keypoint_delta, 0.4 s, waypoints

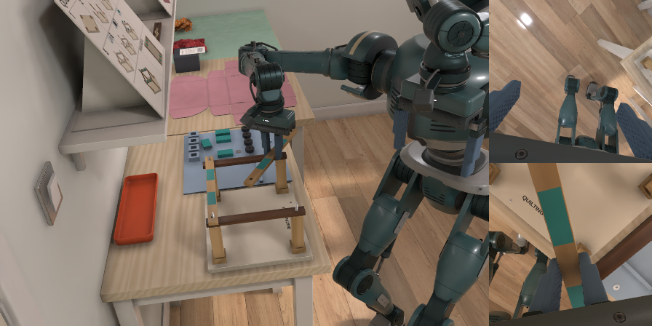R 18 664 1056, 0 100 0, -88 0 47, 21. L 266 442 667, 0 100 0, -65 0 76, 110. Base. Camera 840, -4 55 84, 100 8 0

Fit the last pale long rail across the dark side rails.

R526502450483500519515500480 L500500500 B500500500
